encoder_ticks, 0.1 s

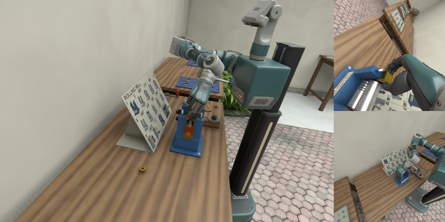R joints 102 12 -88 125 62 -70 42, 365 173 970, 32 -9 -94, 30 95 1, 24, tips 15 27 124, 23 66 125, 6 66 125, -10 43 56, -22 41 51. Torso joints 604. Base. Camera 564 845 1362, -11 -86 -49, -99 8 8
3206,2179,1041,3469,2756,1246,2530,24,15,27,124,23,66,125,6,66,125,-10,43,56,-22,41,51,604,0,0,2048

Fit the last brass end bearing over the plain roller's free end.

3195,2175,1041,3436,2806,1256,2497,9,17,48,118,22,56,122,5,57,121,-11,42,56,-21,41,51,604,0,0,2048
